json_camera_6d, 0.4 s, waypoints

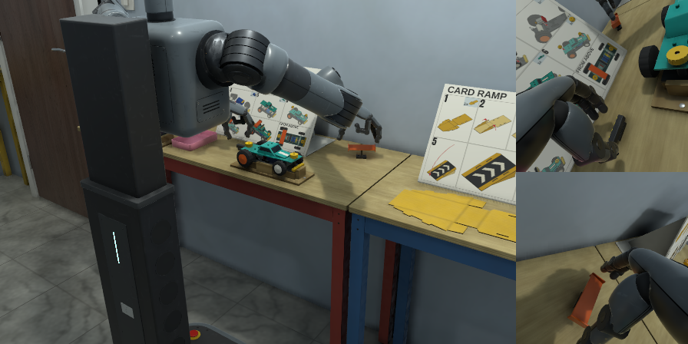R 328 -114 1687, 3 91 41, 99 3 -14, 96, tips 17 -13 122, 29 106 123, 6 107 124, -13 40 67. L -69 -132 1797, 8 90 42, -98 16 -14, 46, tips 17 -16 123, 26 -78 125, 6 -78 125, -13 -41 67. Base. Camera 673, -4 -91 -41
{"right": {"position": [0.328, -0.114, 1.687], "rotation": [0.137, -0.409, 0.902, 0.990, 0.029, -0.137], "gripper": 0.096, "thumb": [0.017, -0.013, 0.122], "index": [0.029, 0.106, 0.123], "middle": [0.006, 0.107, 0.124], "ring": [-0.013, 0.040, 0.067]}, "left": {"position": [-0.069, -0.132, 1.797], "rotation": [0.190, 0.399, -0.897, -0.978, 0.156, -0.138], "gripper": 0.046, "thumb": [0.017, -0.016, 0.123], "index": [0.026, -0.078, 0.125], "middle": [0.006, -0.078, 0.125], "ring": [-0.013, -0.041, 0.067]}, "base": [0.000, 0.000, 0.000]}

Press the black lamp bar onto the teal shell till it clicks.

{"right": {"position": [0.328, -0.114, 1.688], "rotation": [0.134, -0.409, 0.902, 0.990, 0.028, -0.135], "gripper": 0.096, "thumb": [0.017, -0.013, 0.122], "index": [0.029, 0.106, 0.123], "middle": [0.006, 0.107, 0.124], "ring": [-0.013, 0.040, 0.067]}, "left": {"position": [-0.069, -0.127, 1.798], "rotation": [0.656, 0.291, -0.696, -0.751, 0.346, -0.563], "gripper": 0.046, "thumb": [0.017, -0.015, 0.123], "index": [0.027, -0.078, 0.125], "middle": [0.006, -0.078, 0.125], "ring": [-0.013, -0.041, 0.067]}, "base": [0.000, 0.000, 0.000]}
